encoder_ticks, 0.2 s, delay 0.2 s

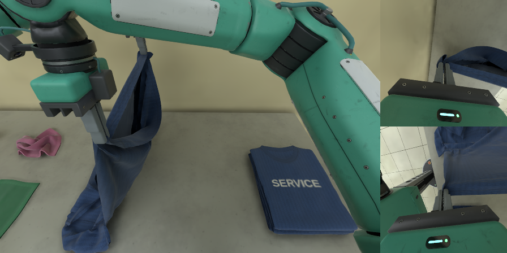R joints 107 -6 -73 95 118 -100 17, 338 162 1259, -18 0 -98, 98 0 -18, 2. L joints 112 27 -94 74 98 -92 -43, 718 157 1260, 22 -1 -98, -98 0 -22, 4. Torso joints 697. Base. Head 0 46. Camera 137 1 1489, 69 0 -72, 0 -100 0
3263,1982,1216,3131,3394,911,2244,2,3320,2355,976,2891,3160,1004,1557,4,697,0,0,2048,2047,2569

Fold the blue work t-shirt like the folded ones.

3354,1950,1213,3030,3464,905,2198,2,3360,2353,987,2837,3171,961,1506,3,697,0,0,2048,2047,2569
